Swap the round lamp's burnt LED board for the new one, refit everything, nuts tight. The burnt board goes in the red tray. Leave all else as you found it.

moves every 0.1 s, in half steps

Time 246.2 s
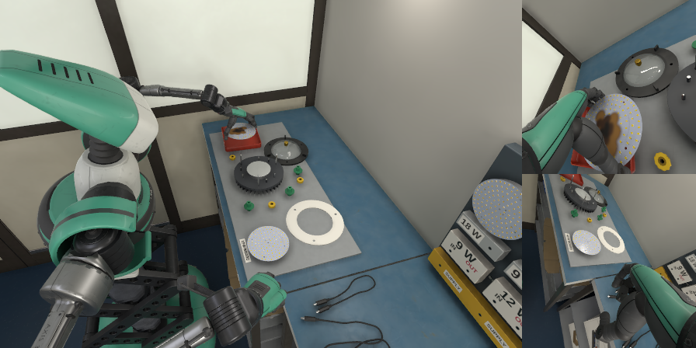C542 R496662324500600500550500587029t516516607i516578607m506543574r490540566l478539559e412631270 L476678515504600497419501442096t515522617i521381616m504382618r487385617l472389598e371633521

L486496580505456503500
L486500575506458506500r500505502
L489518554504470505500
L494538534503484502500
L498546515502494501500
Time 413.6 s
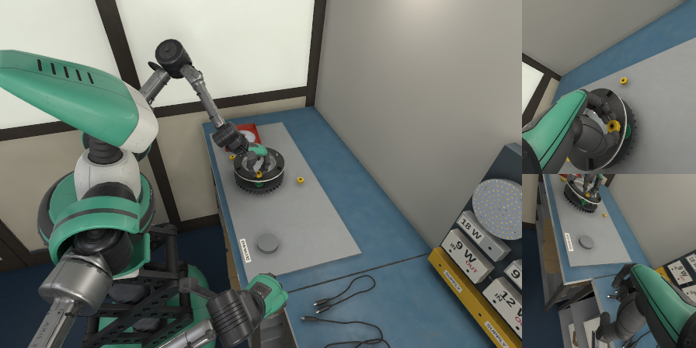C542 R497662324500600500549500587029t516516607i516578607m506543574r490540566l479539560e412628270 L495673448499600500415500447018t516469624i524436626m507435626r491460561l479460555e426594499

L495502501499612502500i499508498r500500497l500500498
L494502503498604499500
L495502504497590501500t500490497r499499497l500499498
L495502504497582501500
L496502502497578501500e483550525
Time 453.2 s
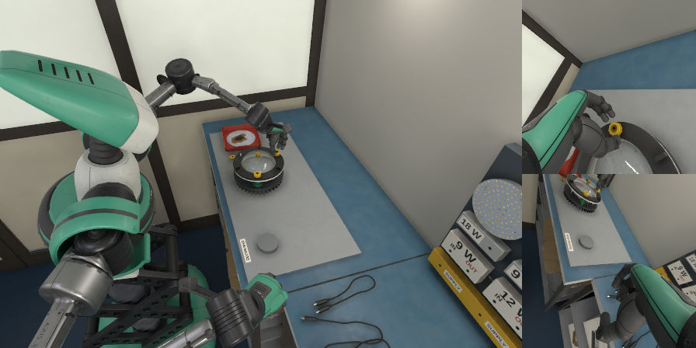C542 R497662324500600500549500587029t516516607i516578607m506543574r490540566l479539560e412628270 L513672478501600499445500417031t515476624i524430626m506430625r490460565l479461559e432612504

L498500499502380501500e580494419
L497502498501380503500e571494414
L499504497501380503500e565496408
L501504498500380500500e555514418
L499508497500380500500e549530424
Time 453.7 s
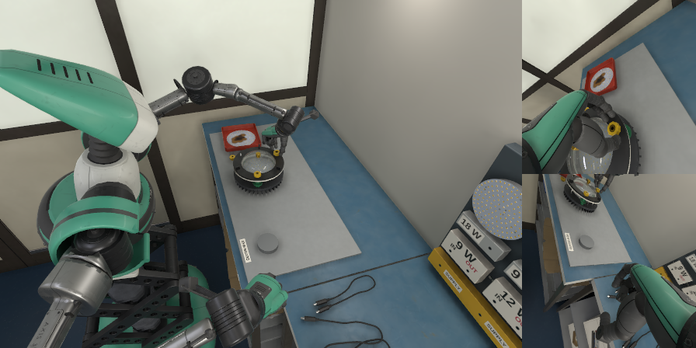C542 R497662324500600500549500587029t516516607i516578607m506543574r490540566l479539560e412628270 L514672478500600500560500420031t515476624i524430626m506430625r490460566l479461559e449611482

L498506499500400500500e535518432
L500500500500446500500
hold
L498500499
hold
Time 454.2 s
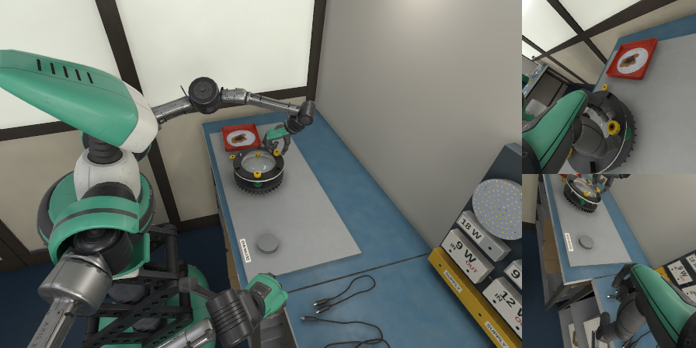C542 R497662324500600500549500587029t516516607i516578607m506543574r490540566l479539560e411628270 L513673478500600500590500456031t515476624i524430626m506430625r490460566l479461559e454614473

hold
L502500501500502500500t500499500i500502500m500501500
L502498501500504500500t500496500i500506500m500505500
L502498501500504500500
L500500500500512500500t500496500i500506500m500505500
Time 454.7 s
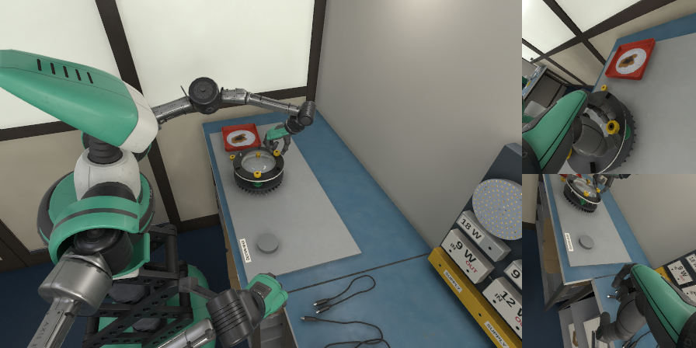C542 R497662324500600500549500587029t516516607i516578607m506543574r490540566l479539560e412628270 L514673478500600500589500454026t515474624i524434626m506433625r490460566l479461559e454614473

L501500498500552500500t500496500i500506500m500499500
L502500497500594500500t500496500i500506500m500499500e468442535
L500500496500614500500t500496500i500501499
L497498498499618502500t499500500i499504499m500502499e445440554
L495500497499618502500t500495498i499506498m500504498r500500499l500500499e439468573
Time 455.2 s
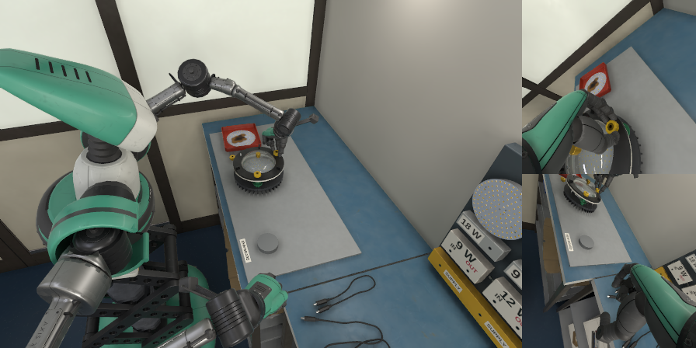C542 R497662324500600500549500587029t516516607i516578607m506543574r490540566l479539560e411628270 L514673478500600500538500408020t516470625i524437626m506432626r490460566l479461559e445602483

L495500497499618502500t500489497i499509498m500506498r500500497l500500497e432494588
L496500500497618501500t501486496i498510497m499507498l501500497
L493500500498618499500r500500497
L492500502500616500500r500500497l501499498
L492502502499616502500t500487496m500505498l501499498
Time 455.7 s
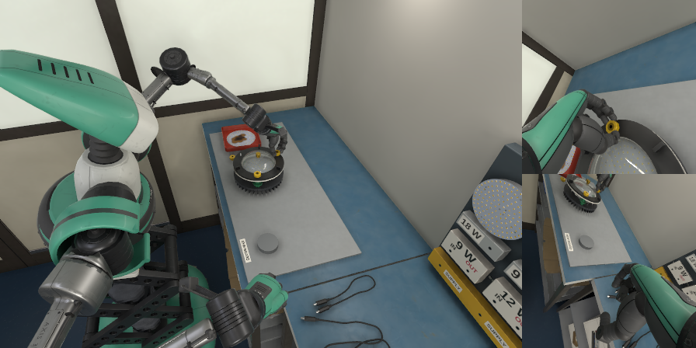C542 R497662324500600500549500587029t516516607i516578607m506543574r490540566l479539560e411628270 L513673477500600500427500432017t516469624i524438626m506435625r490460562l479461556e425603505

L494502503499608502500r500500497l500500498e427550562
L494502506497598501500l500500498
L496502507497592501500m500507498r500499497l500500498
L496502507497586501500
L498502508499582502500t500489497r500499498l500499498
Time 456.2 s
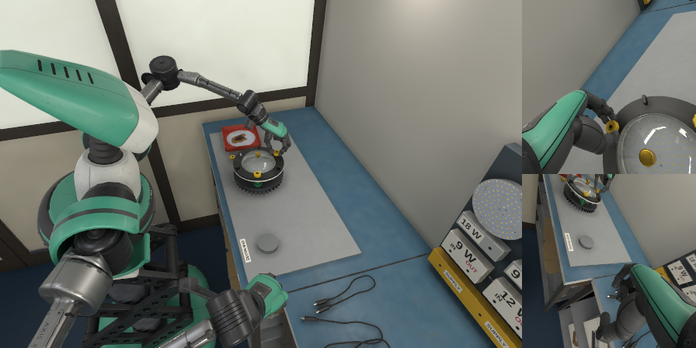C542 R497662324500600500549500587029t516516607i516578607m506543574r490540566l479539560e411628270 L512673477500600501402500517017t516468624i524438626m506434625r490459558l479460553e412614516

L499502509499582502500e508550507
L499502509496586502500
L499502509496592502500t499488496m500506498r500499499l500499499
L501502510499602502500
L504502509499612502500
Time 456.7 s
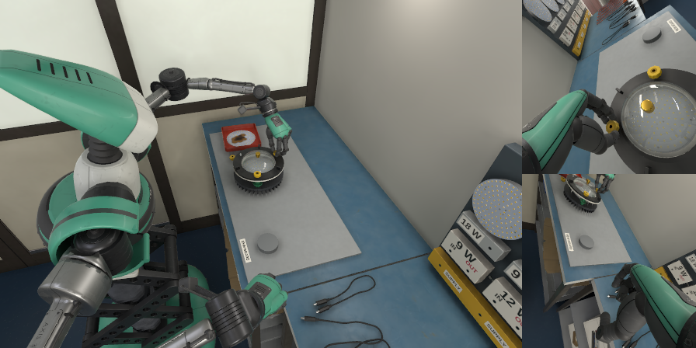C542 R497662324500600500549500587029t516516607i516578607m506543574r490540566l479539560e411628270 L512673478501600501448499585017t516468624i524438626m506434625r490458557l478458551e421624514

L505502507498616503500r499499499e604512433
L506502506498618503500e612504411
L507500504498618503500e614504388
L504500500498610503500e598504379
L503498499501568503500
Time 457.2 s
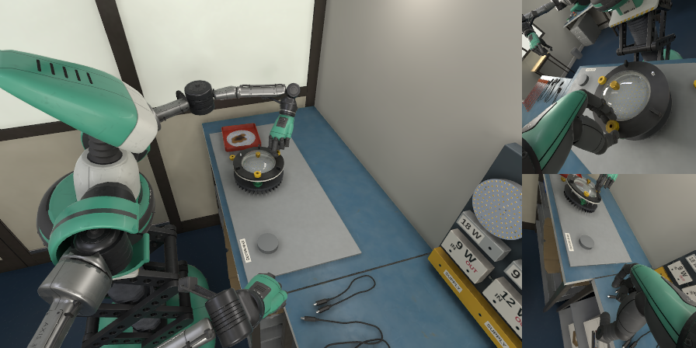C542 R497662324500600500549500587029t516516607i516578607m506543574r490540566l479539560e412628270 L513673479501600500541500591017t516468624i524437626m506434625r490457556l478458551e447626491

L501498498501526503500
hold
hold
L503498499t499492498i499508498m500505498
L503496499500490500500t500497499i500503499m500502499
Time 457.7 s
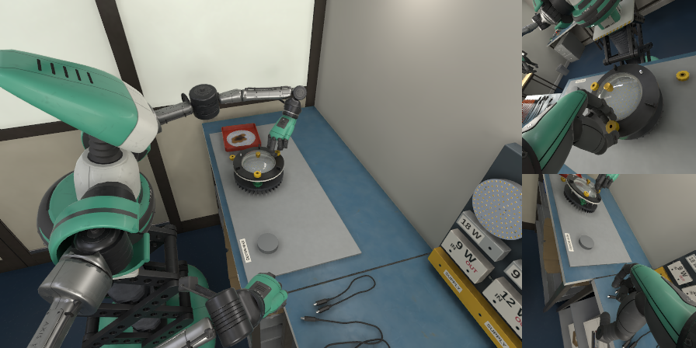C542 R497662324500600500549500587029t516516607i516578607m506543574r490540566l479539560e412628270 L513673479500600500560500580017t516468624i524437626m506434625r490457556l478458551e450626486

L502494501500448500500t500501500i500499500m500499500
L502492501500404500500t500501500i499499500m500499500
L500492500500384500500t500502500i499499500m500498500e398490607
L498494499498378499500t500503500i499499499m500498500e393486595
L498496499498376499500t500505500i499496499m500496500r500501501l500501501
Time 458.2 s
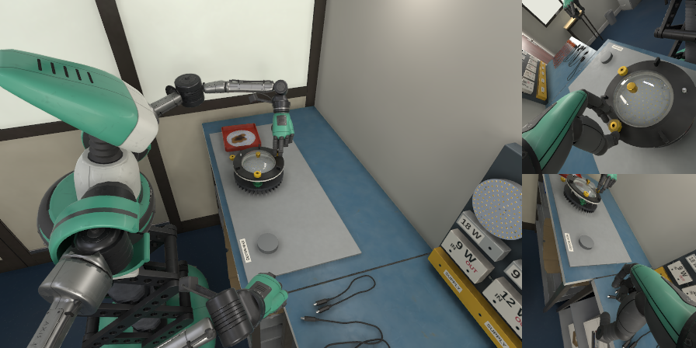C542 R497662324500600500549500587029t516516607i516578607m506543574r490540566l479539560e411628270 L514672479500600502485498599023t516471624i524433627m506432625r490457556l478458551e431624507

L500498500498378499500i499494499m500498500r501503503
L500498500497390498500t499504500i500496499r500502506l501502505e423468536
L498498499497402498500i500499500m500501500r500501504l501501504
L498498499498410499500t499502501i500501500r500500503
L498502499498414499500r500500502l500501504
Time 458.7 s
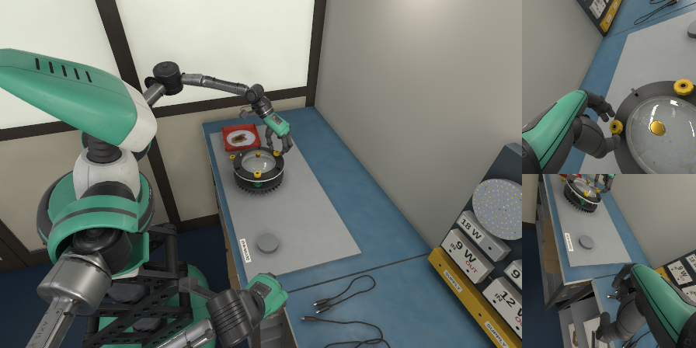C542 R497662324500600500549500587029t516516607i516578607m506543574r490540566l479539560e411628270 L513672478499600501410499543031t515476624i524429626m506430625r490460561l478460555e413618516

L502500501499414497500i500501500r500500502l501501504
L502498501501410498500r500500502
L500498500500402500500r500500502
L500498500500394500500r500500502l500500501
L503498499503386499500r500500502
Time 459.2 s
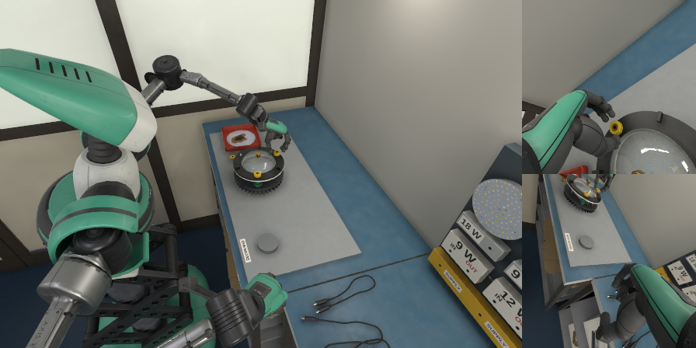C542 R497662324500600500549500587029t516516607i516578607m506543574r490540566l479539560e411628270 L513672478500600499409499459031t514476625i524430626m506430625r490460565l479461559e418611513

L503498499503382499500e584474440
L502498501502380501500
L500498500502378501500e588496424
L499498497502378501500
L498502499501380503500e574514421
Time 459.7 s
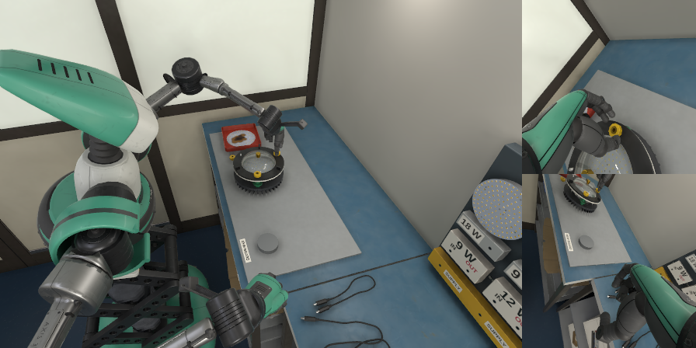C542 R497662324500600500549500587029t516516607i516578607m506543574r490540566l479539560e411628270 L514671479501600500495500400031t515476625i524430626m506430625r490460566l479461560e439609496

L497506498501380503500e566510416
L499506497500382500500e559516419
L500504496500384500500e547524423
L498508499500396500500e542524427
L500502500500440500500e522512455
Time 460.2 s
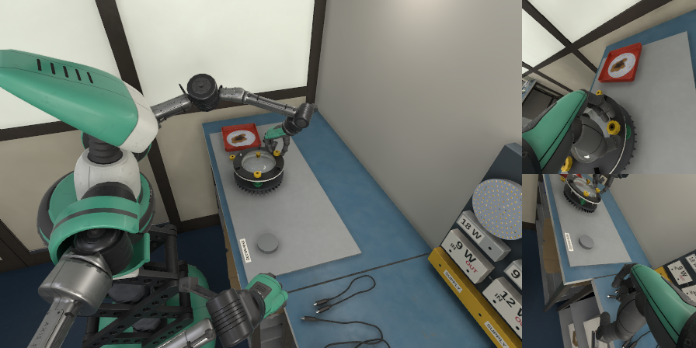C542 R497662324500600500549500587029t516516607i516578607m506543574r490540566l479539560e411628270 L514673478500600500581500441031t515476625i524430626m506430625r490460566l479461560e454614475

L500498500500480500500
hold
hold
L500500500500504500500t500495500i500504500m500504500
Lt500494500i500506500m500505500
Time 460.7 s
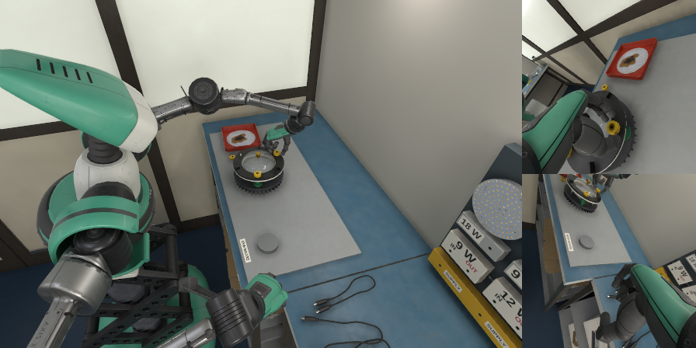C542 R497662324500600500549500587029t516516607i516578607m506543574r490540566l479539560e411628270 L513673478500600500590500456031t515476625i524430626m506431625r490460566l479461560e454614473

L502500501500504500500t500494500i500506500m500505500
L502500501498514499500t500494500i500506500m500505500
L501500498498552499500t500499500i500506500m500501500
L502500497500594500500t501495499i499503499m500503499e467442536
L500500496500614500500t501489496i499505497m500506497r500500497l500500498
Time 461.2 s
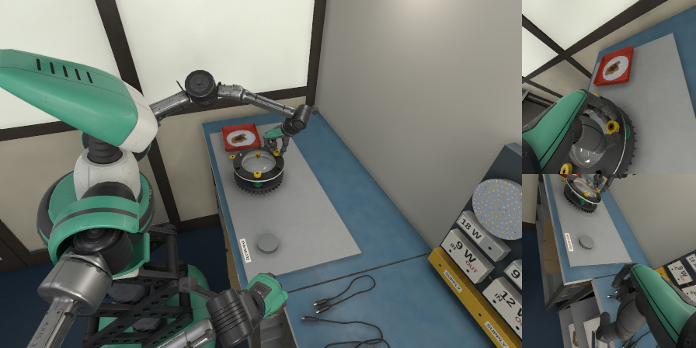C542 R497662324500600500549500587029t516516607i516578607m506543574r490540566l479539560e412628270 L514673478500600500566500425020t515470625i524437626m506434626r490460566l479461560e451608477

L498500496500618500500t502485495i499507497m500508496l501500497e446440552
L495500497499618502500r500500497e441466570
L494500499499618502500t501487496r500500497l501499497e432500592
L496500500500618500500t499487496r500500497
L495500501500618500500r500500497l500500498
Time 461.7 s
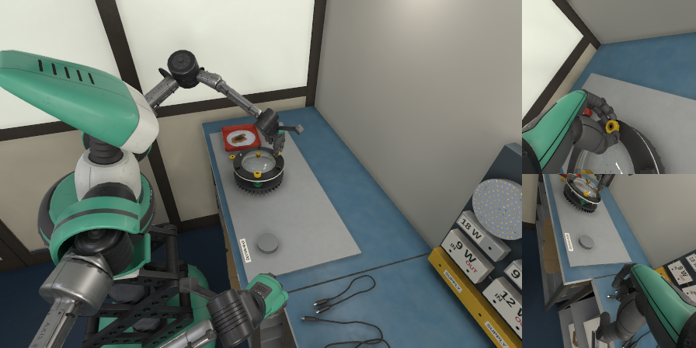C542 R497662324500600500549500587029t516516607i516578607m506543574r490540566l479539560e412628270 L513674477500600500473500404017t516469624i524437625m507435625r490460562l479461556e434601497

L493500500499616502500m499507498r500500497l500500498
L495502501499616502500e416544576
L494502503497608501500i498507498r500499498l500499498
L494502506497598501500
L496502507499592502500
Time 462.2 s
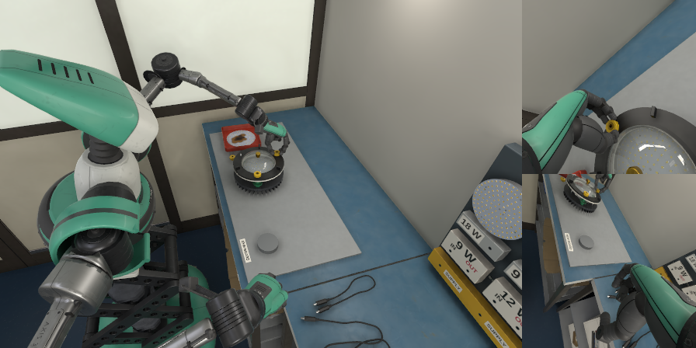C542 R497662324500600500549500587029t516516607i516578607m506543574r490540566l479539560e411628270 L513673477500600500403500476017t516467624i524437625m506434625r490460558l479460553e415610514

L496502507499586502500t499489497m500509497r500499499l500499499
L498502508497582501500
L499502506497582501500e508548507
L499502506496586502500t498489497r499499499l500499499
L499504509498592503500
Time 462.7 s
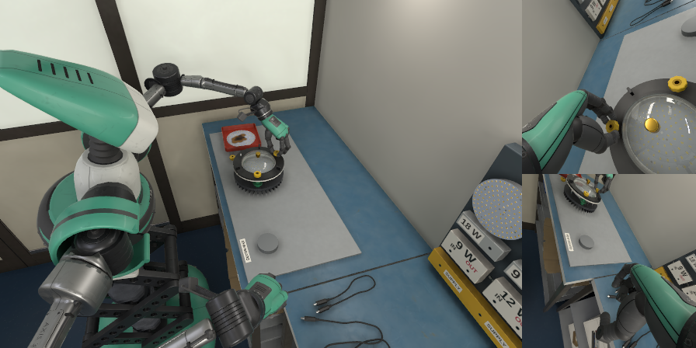C542 R497662324500600500549500587029t516516607i516578607m506543574r490540566l479539560e411628270 L512673478500600501420500560017t516468624i524437625m506435625r490458557l478459552e414621517

L502502508498602503500
L502502508498612503500
L505502507498616503500e604514433
L506502506498618503500e610506411
L505500503498618503500e613504390
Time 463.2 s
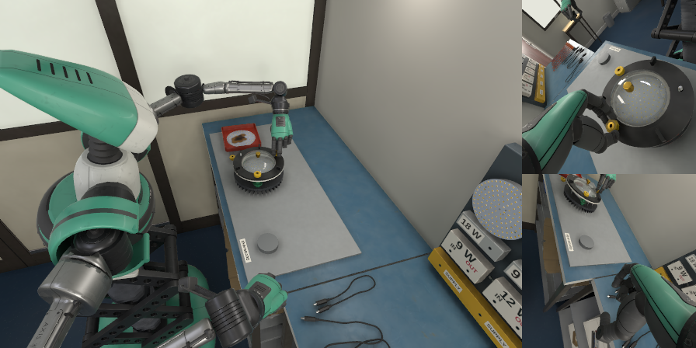C542 R497662324500600500549500587029t516516607i516578607m506543574r490540566l479539560e411628270 L513673479501600501499499600017t516468624i524436626m506434626r490458556l478458551e437626503

L503500499498610503500
L502500497500570504500
L499500497501526503500
Lt497489496r500499499
hold
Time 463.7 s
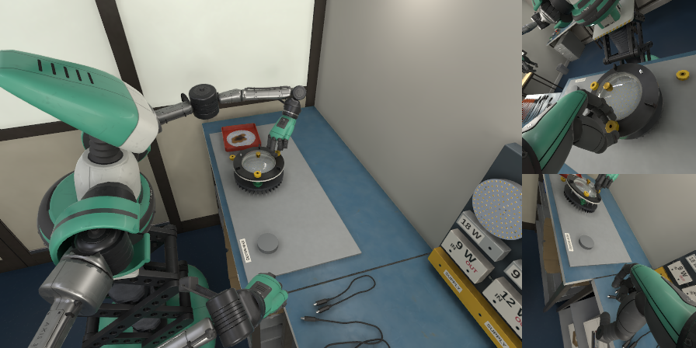C542 R497662324500600500549500587029t516516607i516578607m506543574r490540566l479539560e412628270 L513673479501600500560499580017t515468624i524437625m506435625r490458556l478458551e450627487

Lt498491497i499505498m501506497r500499500
L501498498t500497499i500501499m500502499r500500501
L501494498499492502500t501500500i500499500m500499500
L501492498500450500500t501501500i500499500m499499500r500501500
L501492498500404500500t500502500i500498500m500498500e425492597
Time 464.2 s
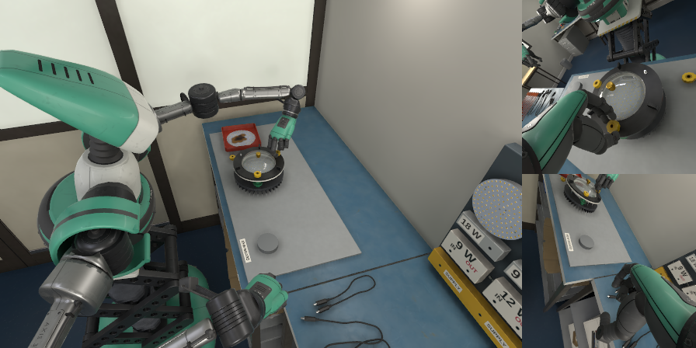C542 R497662324500600500549500587029t516516607i516578607m506543574r490540566l479539560e412628270 L514673479501600501547499588021t516470624i525435625m506433625r490457556l478458551e447626492

L497494501498384499500t500502500i499498500m500498500e403490608
L497496501498380499500t500506500i499496500m500495500r500500501l500501501
L498498499498378499500i499496500m500498500r500501502e393486576
L498498499498380499500t499504500r500501506l501502505
L498498499497392498500i500499500r500501504l501501503e423470536
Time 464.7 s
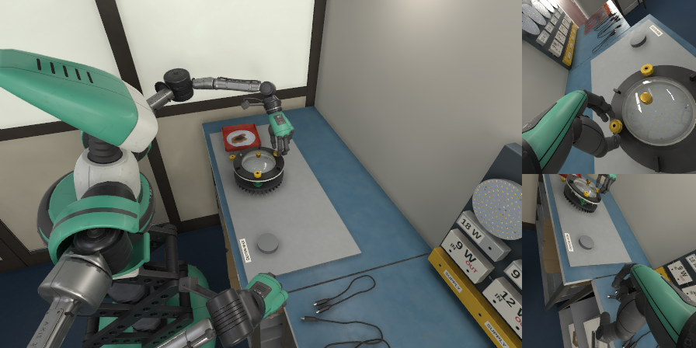C542 R497662324500600500549500587029t516516607i516578607m506543574r490540566l479539560e411628270 L514672479500600502453498588030t516475624i523430625m506430625r490459558l478459552e421622514

L498500499497404498500m501500500l501501506
L498500499498410499500r500500502
L500502500501412498500
L500500500501414498500r500500502
L501498498500410500500r500500502l500500501e514486492
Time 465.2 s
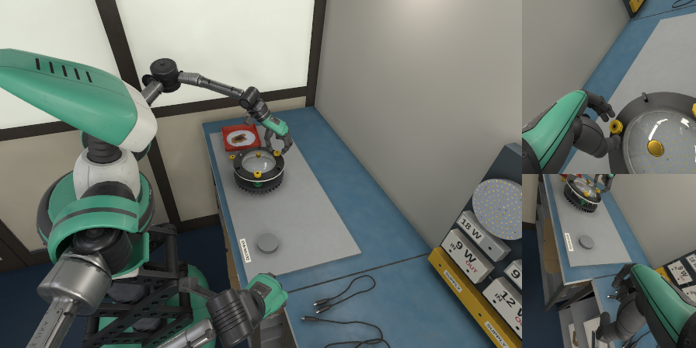C542 R497662324500600500549500587029t516516607i516578607m506543574r490540566l479539560e411628270 L513672479500600500401500513031t515476624i524430625m507430625r490459563l479460559e412615516

L501498498500402500500r500500502e535504488
L503500499501394498500r500500502
L502500501503388499500
L502498501502382501500
L500498500502378501500e590476430
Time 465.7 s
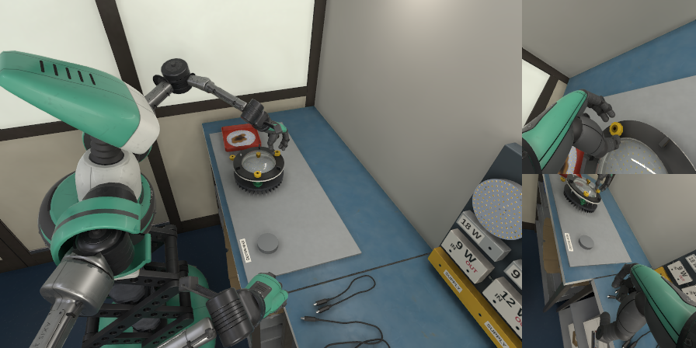C542 R497662324500600500549500587029t516516607i516578607m506543574r490540566l479539560e412629270 L514672479500600499426500433031t514476624i524430625m507430625r490459565l478460559e427613509

L501498498502378501500
L499498497502380501500e582496418
L497506498501380503500e574496413
L498506499501380503500e561492411
L499504497500380500500e557508415
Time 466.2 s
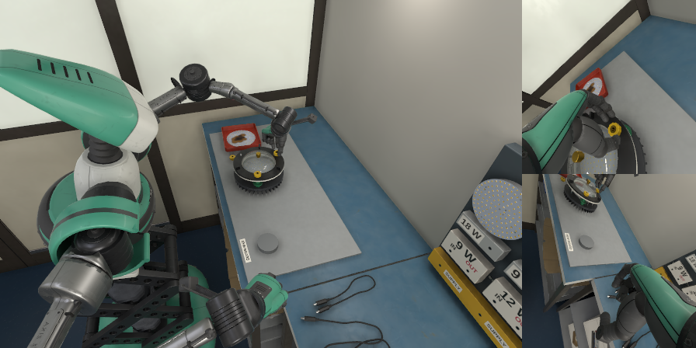C542 R497662324500600500549500587029t516516607i516578607m506543574r490540566l479539560e412628270 L514672479500600500539500408031t515476624i524430625m507430625r490459566l478460559e446610487

L499506497500384500500e549526424
L498504499500398500500e540522431
L500504500500438500500
hold
hold
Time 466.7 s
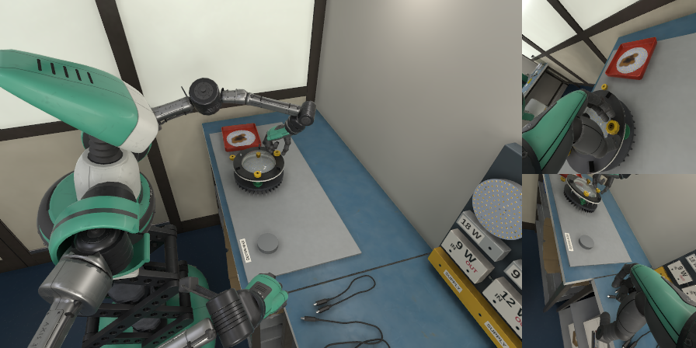C542 R497662324500600500549500587029t516516607i516578607m506543574r490540566l479539560e411628270 L514674478500600500590500456031t515476624i524430625m507430625r490459566l478460559e455615473

hold
L498498499500502500500t500497500i500503500m500504500
L498496499500504500500t500496500i500505500m500505500
L500498500500506500500t500496500i500505500m500505500
L500498500500514500500t500496500i500505500m500505500e498486499
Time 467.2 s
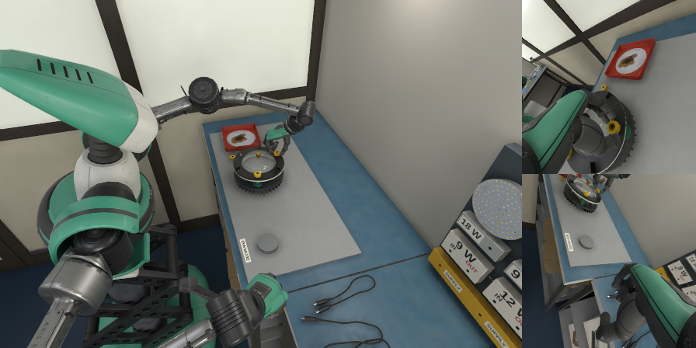C542 R497662324500600500549500587029t516516607i516578607m506543574r490540566l479539560e412628270 L514673478500600500589500454024t515473624i524433625m507434625r490459566l478460559e454614474

L501500498500552500500t500496500i500505500m500503500
L502498497500592500500t500496500i500505500m500500499
L500498496500614500500t500499500i500502500m500503499e456436544
L498500496499618502500t501494498i499504498m500506498r500500499l501500499
L497502498499618502500t501489496i499506497m499509497r500500497l501500497e439468573
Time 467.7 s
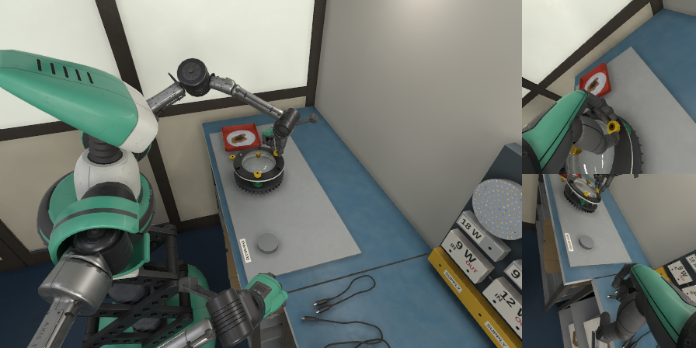C542 R497662324500600500549500587029t516516607i516578607m506543574r490540566l479539560e412628270 L514673478500600500528500404019t515470624i524437626m507435626r490459565l479460559e445601483

L495502497499618502500t501487496i499507498e434498589
L495500497499618502500r500500497
L494502499499616502500r500500497l500500498
L493502500499616502500i498507498l500500498
L493502500497616501500r500500497l500499498
